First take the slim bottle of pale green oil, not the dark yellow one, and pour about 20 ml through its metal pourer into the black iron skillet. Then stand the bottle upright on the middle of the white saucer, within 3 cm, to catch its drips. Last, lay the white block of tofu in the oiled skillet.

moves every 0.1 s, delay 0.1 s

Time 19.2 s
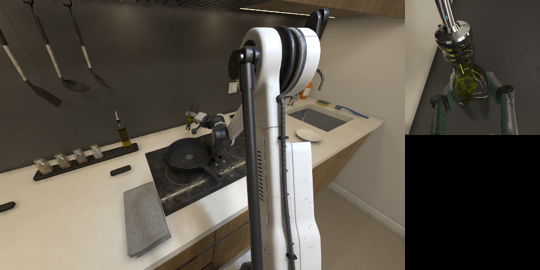C534 R481603454435519574450416478043e532509321 E473534

R483493487521497484500
R482492485521497483500
R481492484521497483500
R480492483520497483500
R481492483521497483500
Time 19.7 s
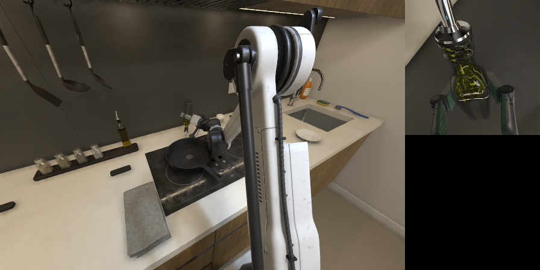C534 R473600448435511575435441452043e529508319 E473534

R481491483521497483500
R481492484520497484500
R482492485519498485500
R485493487516498487500
R488495490513498490500
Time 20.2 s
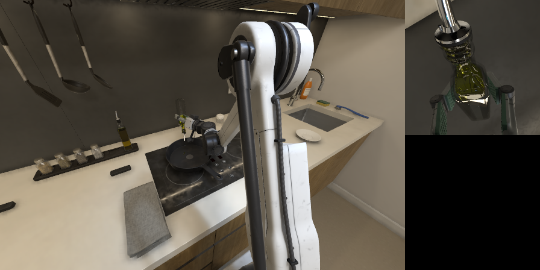C534 R467598443434506575427468439043e526507317 E473534

R493497494
R496498497504499497500
R498499498
R499499499501500499500
hold
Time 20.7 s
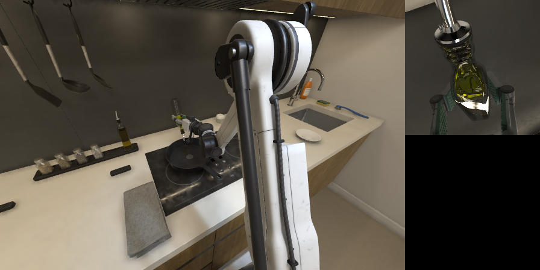C534 R464596440433504574426482435043e525507316 E473534

hold
hold
hold
hold
hold
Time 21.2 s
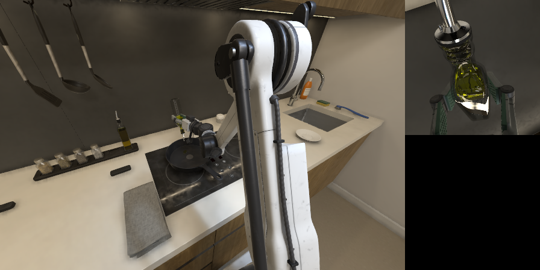C534 R464596440433503575426483435043e525507316 E473534

hold
hold
hold
hold
hold
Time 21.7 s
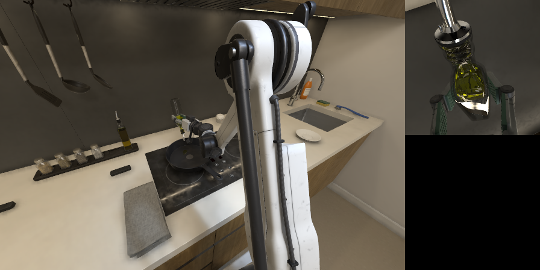C534 R464596440433503575426483435043e525507316 E473534

hold
hold
hold
hold
hold
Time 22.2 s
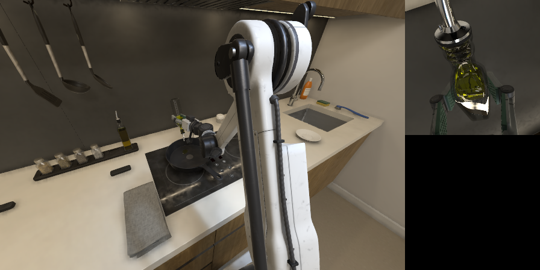C534 R464596440433503575426483435043e525507316 E473534

hold
hold
hold
hold
hold
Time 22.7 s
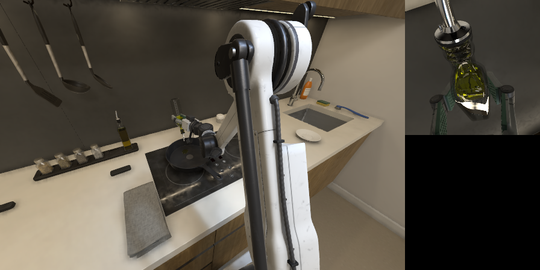C534 R464596440433503575426483435043e525507316 E473534

hold
hold
hold
hold
hold
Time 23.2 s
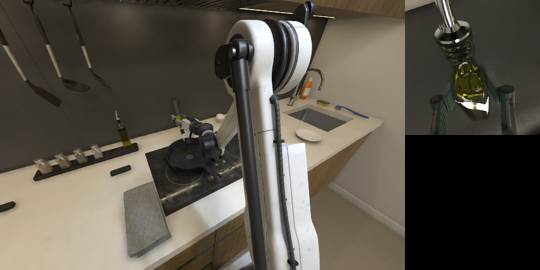C534 R464596440433503575426483435043e525507316 E473534

hold
hold
hold
hold
hold
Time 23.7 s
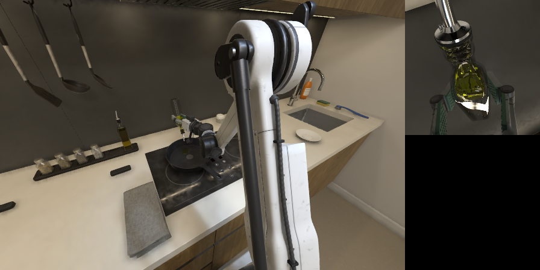C534 R464596440433503575426483435043e525507316 E473534

hold
hold
hold
hold
hold
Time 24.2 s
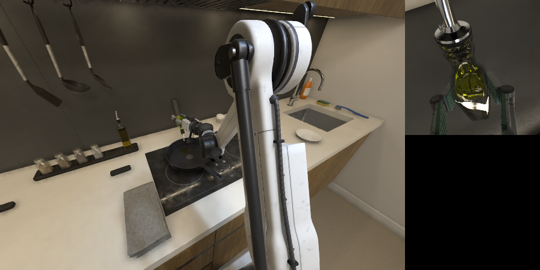C534 R464596440433503575426483435043e525507316 E473534

hold
hold
hold
hold
hold
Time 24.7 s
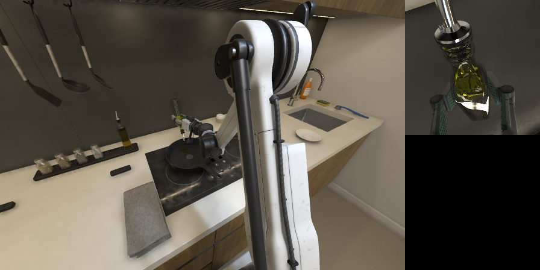C534 R464596440433503575426483435043e525507316 E473534

hold
hold
hold
hold
hold
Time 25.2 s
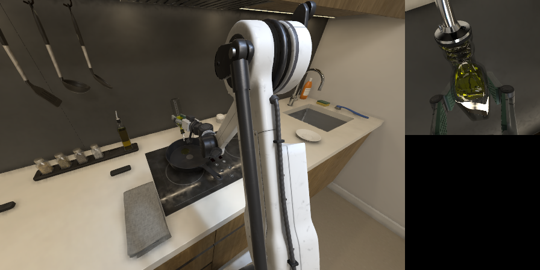C534 R464596440433503575426483435043e525507316 E473534

hold
hold
hold
hold
hold
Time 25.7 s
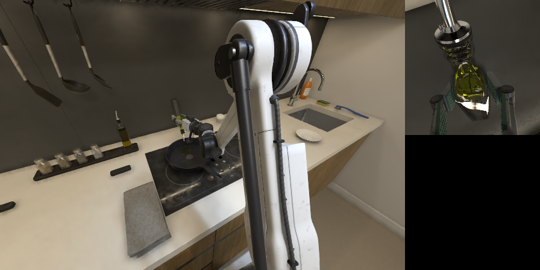C534 R464596440433503575426483435043e525507316 E473534

hold
hold
hold
hold
hold
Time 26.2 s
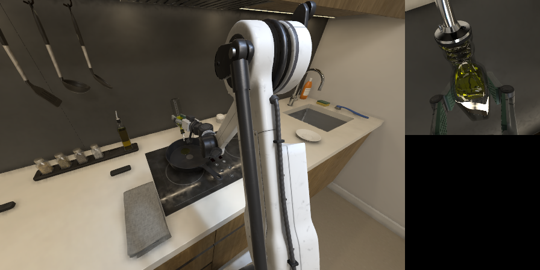C534 R464596440433503575426483435043e525507316 E473534

hold
hold
hold
hold
hold
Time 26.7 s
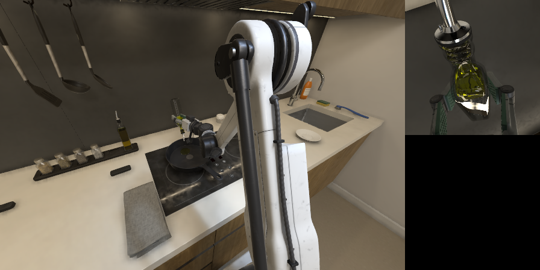C534 R464596440433503575426483435043e525507316 E473534

hold
hold
hold
hold
hold
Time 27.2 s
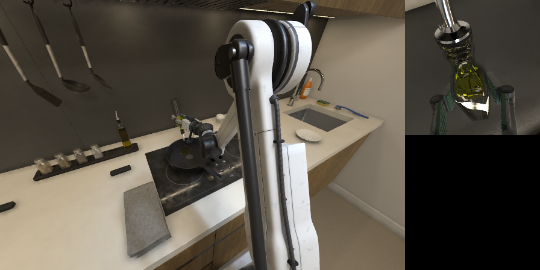C534 R464596440433503575426483435043e525507316 E473534

hold
hold
hold
hold
hold
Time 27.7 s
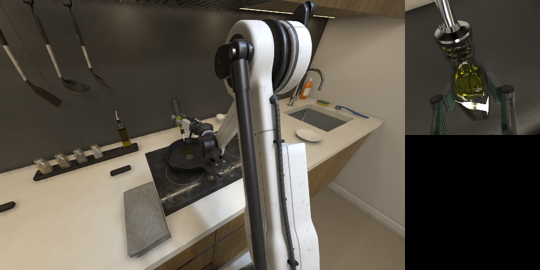C534 R464596440433503575426483435043e525507316 E473534

hold
hold
hold
hold
hold
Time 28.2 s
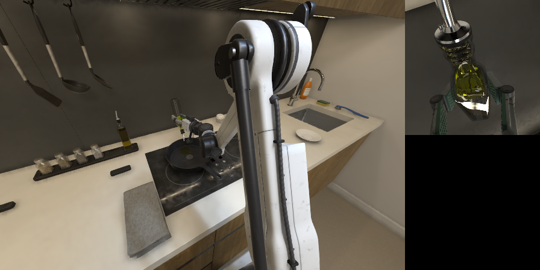C534 R464596440433503575426483435043e525507316 E473534

hold
hold
hold
hold
hold
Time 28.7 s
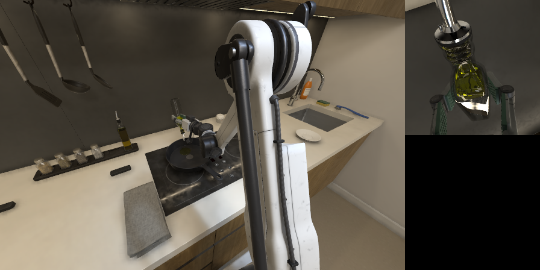C534 R464596440433503575426483435043e525507316 E473534

hold
hold
hold
hold
hold
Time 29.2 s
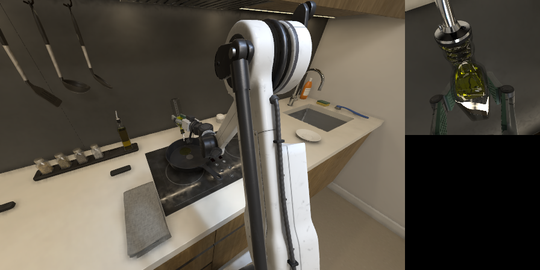C534 R464596440433503575426483435043e525507316 E473534

hold
hold
hold
hold
hold
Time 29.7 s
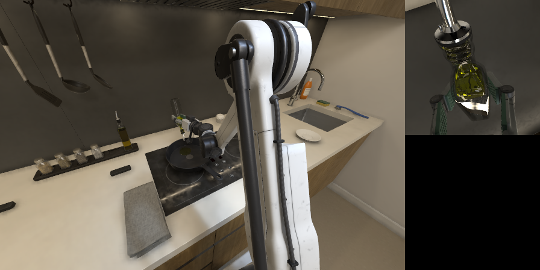C534 R464596440433503575426483435043e525507316 E473534

hold
hold
hold
hold
hold
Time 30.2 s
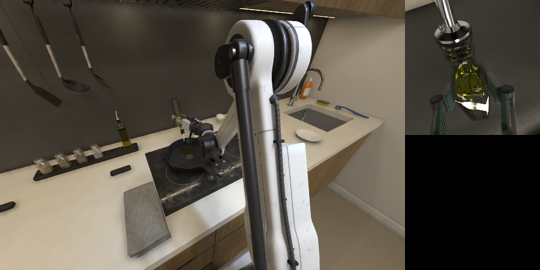C534 R464596440433503575426483435043e525507316 E473534

hold
hold
hold
hold
hold
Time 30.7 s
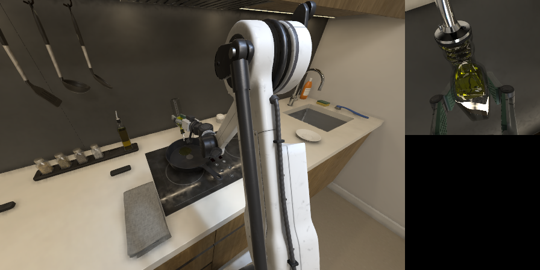C534 R464596440433503575426483435043e525507316 E473534

hold
hold
hold
hold
hold
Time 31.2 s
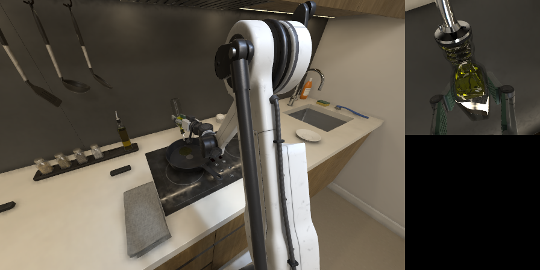C534 R464596440433503575426483435043e525507316 E473534

R501499500
hold
hold
hold
hold
